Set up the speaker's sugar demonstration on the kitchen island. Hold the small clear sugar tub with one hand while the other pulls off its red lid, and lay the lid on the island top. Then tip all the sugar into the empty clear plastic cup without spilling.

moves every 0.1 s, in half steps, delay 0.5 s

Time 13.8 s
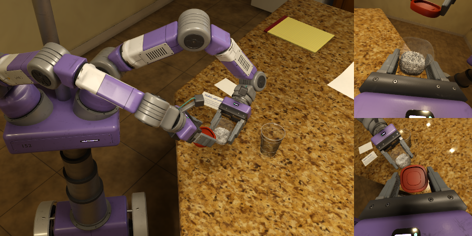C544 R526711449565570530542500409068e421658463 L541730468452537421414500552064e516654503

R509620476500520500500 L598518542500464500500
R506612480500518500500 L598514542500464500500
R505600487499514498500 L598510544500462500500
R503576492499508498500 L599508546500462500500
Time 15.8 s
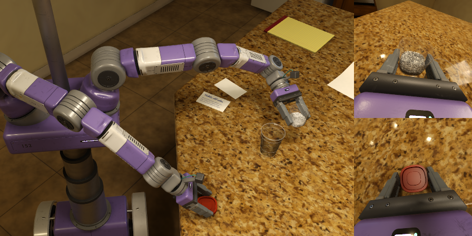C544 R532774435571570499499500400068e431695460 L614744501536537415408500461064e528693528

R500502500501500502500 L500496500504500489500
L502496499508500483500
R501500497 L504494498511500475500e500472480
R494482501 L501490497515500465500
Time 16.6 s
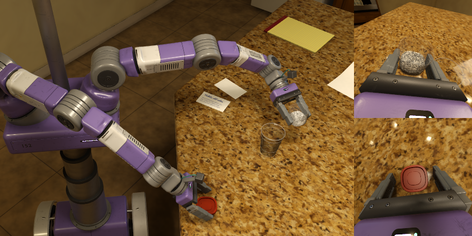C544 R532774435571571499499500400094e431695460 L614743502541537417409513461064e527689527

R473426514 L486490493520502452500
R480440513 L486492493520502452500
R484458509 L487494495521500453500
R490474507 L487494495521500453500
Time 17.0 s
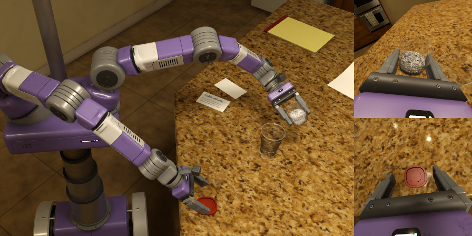C544 R528764436571571499499500400094e429684458 L613740501553533422419546465064e527680522

R495484502 L488496492521500453500
L491496495519500454500
L492496497517502460500
R500500500 L493496499515502465500
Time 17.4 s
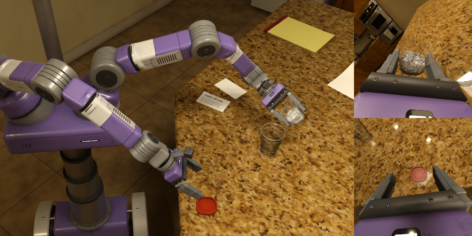C544 R523749438571571499499500400094e423667458 L610738500563524426441577475064e525673520

L492494497512500468500
L494494496510500474500
L495496498510500478500
L495496498508500479500
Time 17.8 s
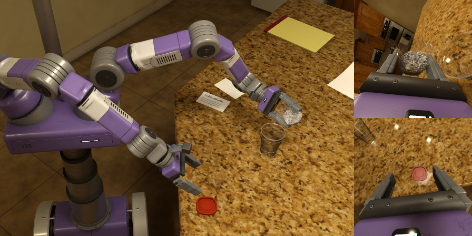C544 R522746439571571499499500400094e421663459 L608737498569511429472595488064e525672518

L495496498509500481500
L495494498508500483500
L495494498508500483500
L494494496506500484500
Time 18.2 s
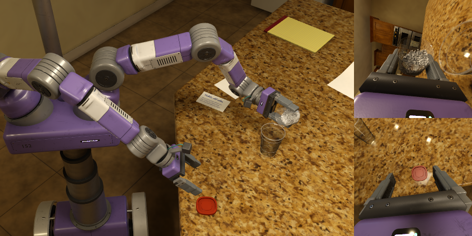C544 R522746439571571499499500400094e421663459 L606736498570502429494600497064e526674518

L494496496506500484500
L495496498508500483500
L495496498508500483500
L494494496506500484500
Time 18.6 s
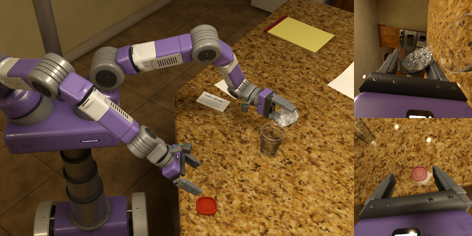C544 R522746439571571499499500400094e421663459 L605735497571497429508600504064e526675518

L494496496506500484500
L492496497506500484500
L493496499506500484500e503510492
L495496498506500484500
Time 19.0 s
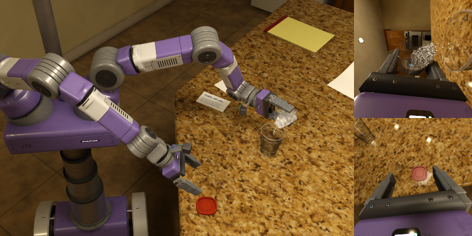C544 R522746439571571499499500400094e421663459 L604734497570492429521597510064e526677518

L494496496508500483500
L492498497508500483500
L492498497506500484500
L494498496506500484500
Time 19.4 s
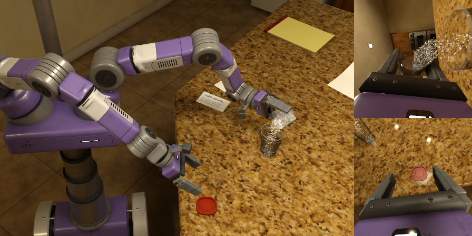C544 R522746439571571499499500400094e421663459 L602733496569487429533593514064e527678517

L494498496506500484500e501508508
L495500498505500487500
L496500500504500489500e500504511
L495500498503502492500
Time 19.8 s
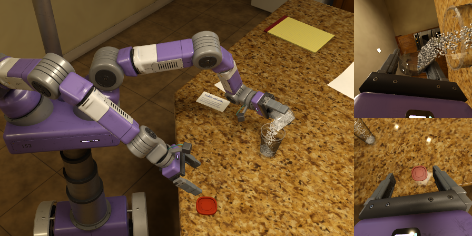C544 R522746439571571499499500400094e421663459 L601733496567482428544588519064e527680516

L497500499502500495500
hold
hold
hold
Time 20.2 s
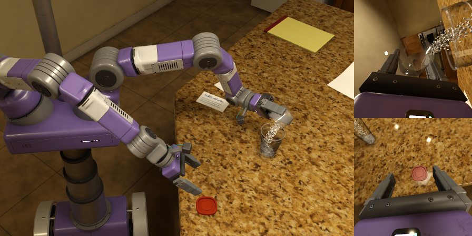C544 R522746439571571499499500400094e421663459 L599732495565478427554581523064e527682517

hold
hold
hold
hold
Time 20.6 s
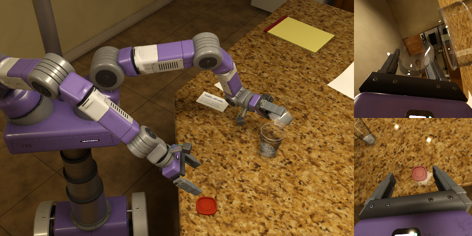C544 R522746439571571499499500400094e421663459 L599732495564477427556579524064e528682518

L497498503497502508500
L492494506493502518500
L489492509490502526500
L485490511487504534500
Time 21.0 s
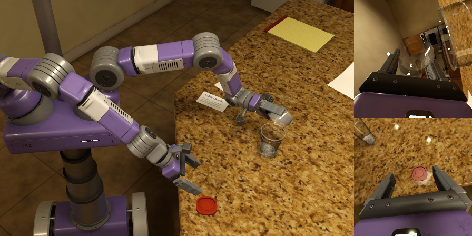C544 R522746439571571499499500400094e421663459 L599732495564477427556579524064e528682518

L482488513484504542500
L479488516480506548500
L475494518479506555500
L471502519478506563500
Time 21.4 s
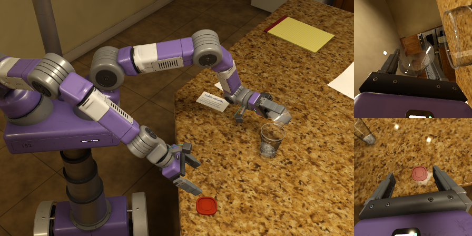C544 R522746439571571499499500400094e421663459 L598731496565480427549585520064e527680518

L467506519476506568500
L467508519476506570500
L467508519478508569500
L465506520478508569500
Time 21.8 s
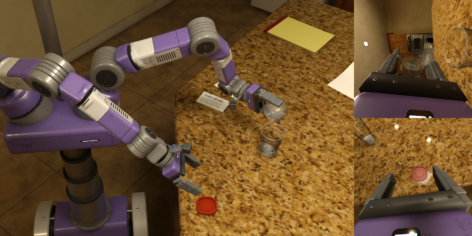C544 R522746439571571499499500400094e421663459 L593729499567493426517598506064e524670520

L465506520478506569500
L464506518480506568500
L462506517481506570500
L462510519481506570500
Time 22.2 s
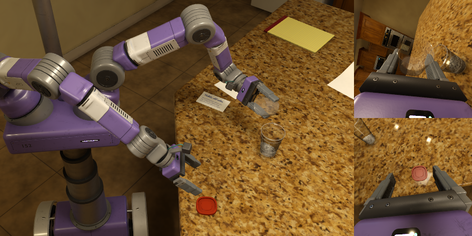C544 R522746439571571499499500400094e421663459 L586730503562513423466593489064e520660522

L464528518483504565500
L468554517485504559500
L473584512487504550500
L477604512491504539500
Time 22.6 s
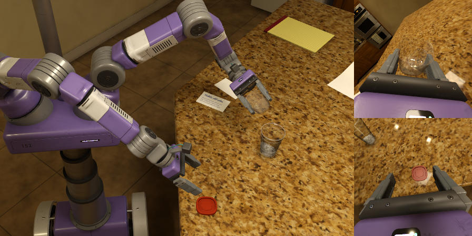C544 R522746439571571499499500400094e421663459 L578732507546530416423561479064e517656524

L481610511495504524500
L484604509498502510500
L489586505
L495564502
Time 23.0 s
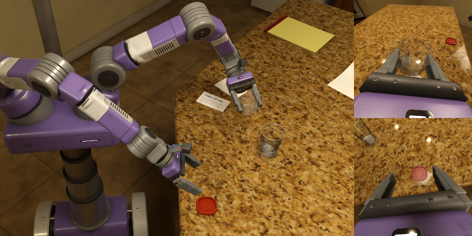C544 R522746439571571499499500400094e421663459 L570741511527537411404516478064e519661527

L498544501e504538500
L500530500e504530498
L500516500
hold
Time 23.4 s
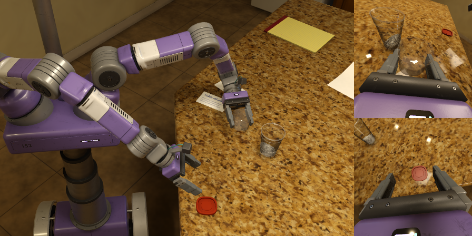C544 R522746439571571499499500400094e421663459 L566764513518537409402499480064e525681532

hold
hold
L500500500500500500500
hold
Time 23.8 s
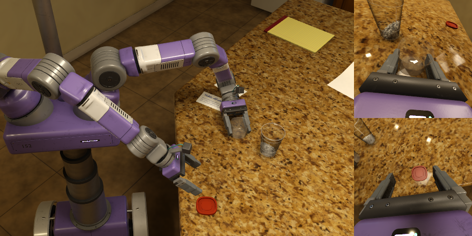C544 R522746439571571499499500400094e421663459 L566773513519537409402500480064e526691533

hold
hold
L500500500500500500530
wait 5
L500498504
L497496517
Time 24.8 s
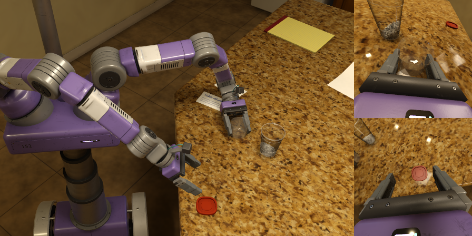C544 R522746439571571499499500400094e421663459 L566773513519537409402500480064e526691533

L494486531
L489472549
L488454560
L488438562
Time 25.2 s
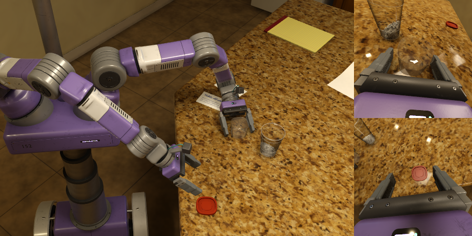C544 R522746439571571499499500400094e421663459 L566773513519537409402500480094e526691533

L490434555
L490442542
L493456527
L498472516
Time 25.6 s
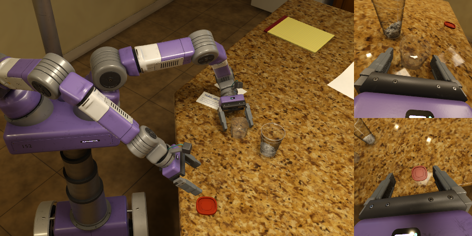C544 R522746439571571499499500400094e421663459 L564770520519537409402500480094e525690536

L499486507
L499494503
L500498500
hold
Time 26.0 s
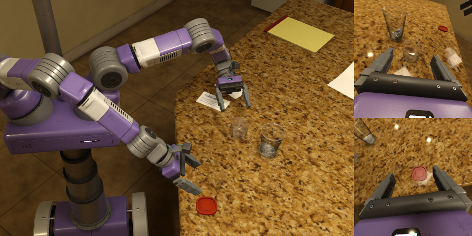C544 R522746439571571499499500400094e421663459 L562756532519537409402500480094e522682541

hold
hold
hold
hold
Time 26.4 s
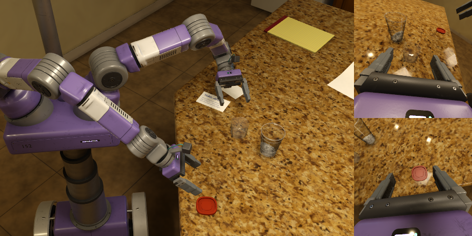C544 R522746439571571499499500400094e421663459 L561752535519537409402500480094e522679542

hold
hold
hold
hold
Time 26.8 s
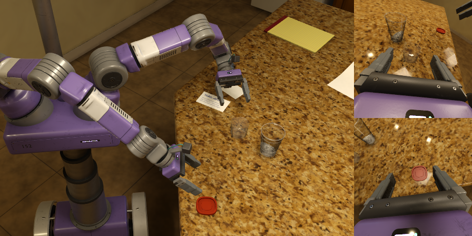C544 R522746439571571499499500400094e421663459 L562752534519537409402500480094e522679542

hold
hold
hold
hold
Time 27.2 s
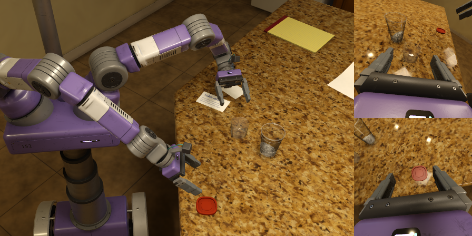C544 R522746439571571499499500400094e421663459 L562752534519537409402500480094e522679542

done
